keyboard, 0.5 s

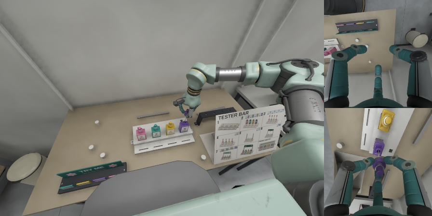R 140 484 402, -2 100 0, 5 0 100, 24, tips 0 -18 146, 19 11 146, -17 11 146. L -513 297 129, 0 100 -1, -80 0 -60, 58, tips 0 37 147, 32 -18 146, -33 -18 147. Base. Head -12 48. Camera 1520, 0 74 67, 100 0 0

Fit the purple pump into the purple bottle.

R> f59 s1 x15 index -1 0 -1
